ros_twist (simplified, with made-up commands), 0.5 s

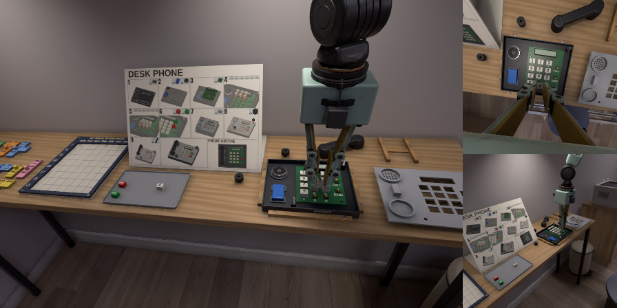R 405 -556 87, 2 -1 -100, -100 1 -2, 17. Camera 480 -83 520, 21 -77 -61, -98 -18 -11

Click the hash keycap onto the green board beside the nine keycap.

twist: {linear: {x: -0.024, y: 0.003, z: -0.026}, angular: {x: 0.00, y: 0.00, z: 0.00}}
gripper: {position: 0.000}
